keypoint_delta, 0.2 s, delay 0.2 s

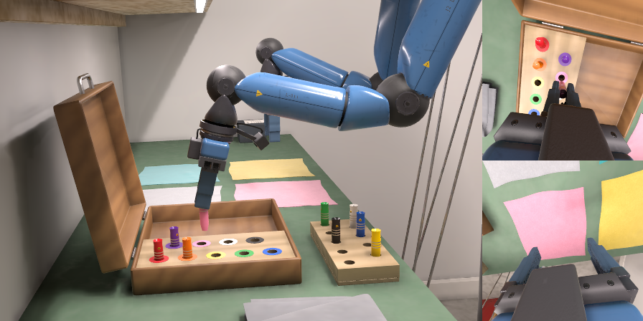R 74 288 1592, 0 100 0, -8 0 100, 94. L -86 317 1075, -25 97 -2, -7 0 100, 16. Base. Camera 449, -1 22 98, 100 4 0

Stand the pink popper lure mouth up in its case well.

R500500500 L493513499500500496499500505 B500500500
